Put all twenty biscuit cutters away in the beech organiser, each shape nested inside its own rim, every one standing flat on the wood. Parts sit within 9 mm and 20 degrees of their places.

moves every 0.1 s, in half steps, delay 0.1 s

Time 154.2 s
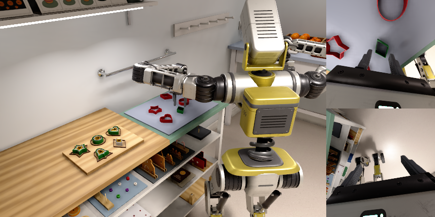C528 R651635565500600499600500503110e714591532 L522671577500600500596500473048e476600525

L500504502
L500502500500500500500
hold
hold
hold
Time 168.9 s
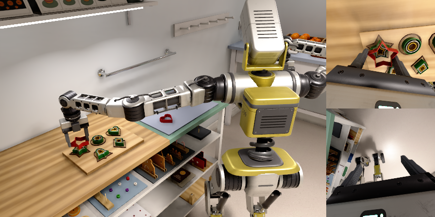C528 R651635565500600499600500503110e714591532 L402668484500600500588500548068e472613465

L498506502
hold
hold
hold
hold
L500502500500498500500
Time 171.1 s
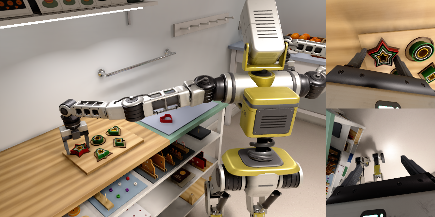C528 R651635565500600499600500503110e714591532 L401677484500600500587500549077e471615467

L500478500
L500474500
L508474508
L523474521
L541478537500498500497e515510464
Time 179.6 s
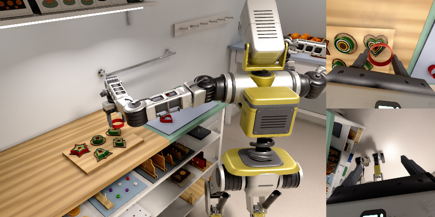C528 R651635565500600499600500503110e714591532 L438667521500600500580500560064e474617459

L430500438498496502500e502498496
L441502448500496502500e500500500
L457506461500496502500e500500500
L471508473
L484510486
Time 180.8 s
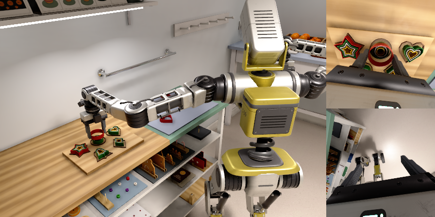C528 R651635565500600499600500503110e714591532 L419669504499600499578501563064e475617458

L500508498
L500516498
L500524498
L500526500
L500524500
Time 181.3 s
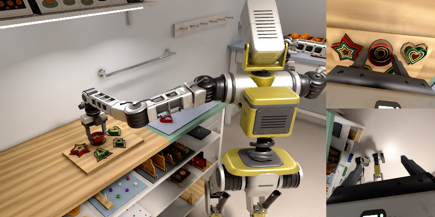C528 R651635565500600499600500503110e714591532 L419673503499600499578501563064e475617458

L500516502
L500510502
L500504500
hold
hold
L500500500500500500510
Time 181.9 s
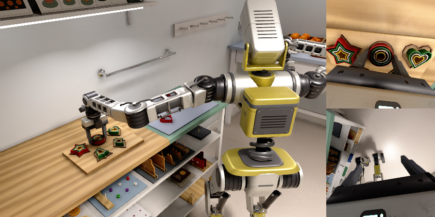C528 R651635565500600499600500503110e714591532 L419677503499600499578501563064e475617458

L500500500500500500509
hold
hold
L500496500
L500488500
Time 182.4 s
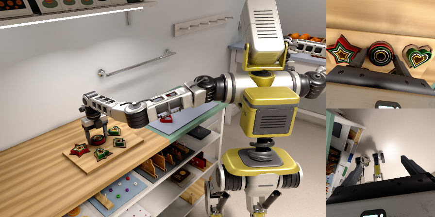C528 R651635565500600499600500503110e714591532 L419676503499600499578501563073e475617458

L500480500
L500474500
L510472506500502500500e500500498
L524474515500506500500e504506494
L545480527500510500504
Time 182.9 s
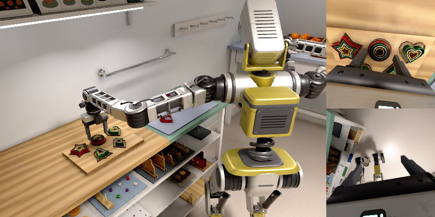C528 R651635565500600499600500503110e714591532 L421670504499600499578501562073e475617457

L563486538500514498500
L577492546500516498500
L585496552500516500500e504506494
L591498554500516500500e502508498
L592500556500516498500e498504504
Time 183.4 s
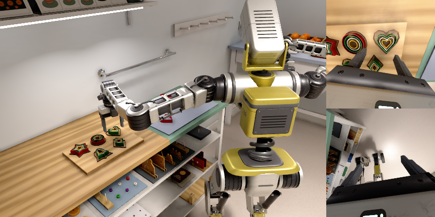C528 R651635565500600499600500503110e714591532 L440667516499600499586502551077e477617454

L592502556500516498500e492498514
L592502558500516498500e489496520
L594500558500516498500e485494526
L592500556502516498500e483492534
L591500554502516498500e481490543
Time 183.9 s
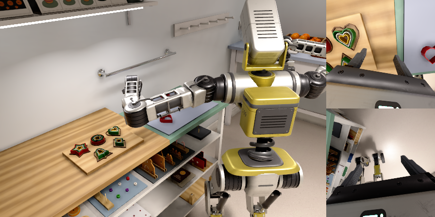C528 R651635565500600499600500503110e714591532 L465668531499600499593501537077e474617459

L592500556500516498500e477486557
L592500556500516498500
L589500554500516498500
L581502548500516500500
L571504542500516500500
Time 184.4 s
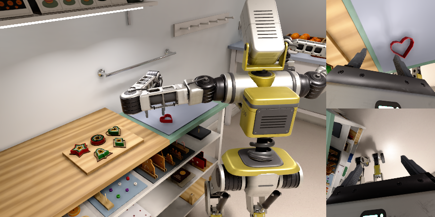C528 R651635565500600499600500503110e714591532 L489668546500600499597501523077e469612475

L557512534502514498500
L539522523502512498500
L522524513
L510518508500502500500
L502508504
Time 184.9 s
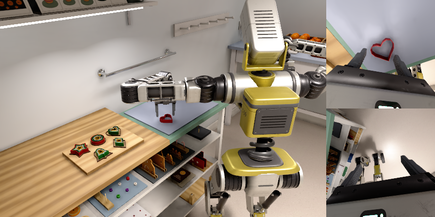C528 R651635565500600499600500503110e714591532 L501672552500600500599500513077e467608489

L500502500
hold
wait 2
L500508498
L500514498500502500500
L500520498
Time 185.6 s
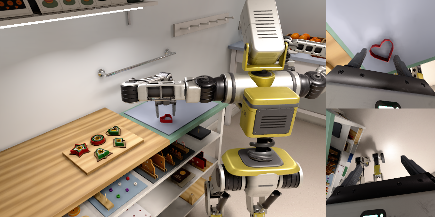C528 R651635565500600499600500503110e714591532 L501673552500600500599500513077e467608490

L500524500
L498520500
L498510500
L500504500
hold
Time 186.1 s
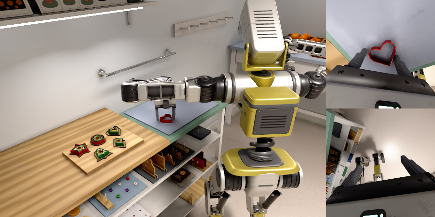C528 R651635565500600499600500503110e714591532 L501678552500600500599500512077e467608491

hold
L500500500500500500485
hold
hold
hold
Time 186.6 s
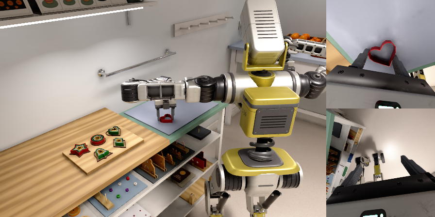C528 R651635565500600499600500503110e714591532 L501678552500600500599500512066e467608491

L500498500500500500494
hold
L500500500
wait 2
L500490500
L500480500
L500468500
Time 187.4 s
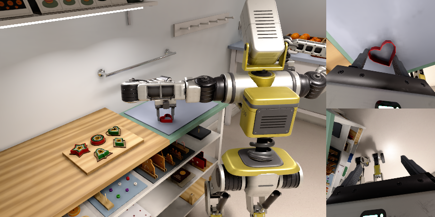C528 R651635565500600499600500503110e714591532 L501678552500600500599500512066e467608490

L498464498
L484466490
L464472483
L441480474e506520442
L423486464
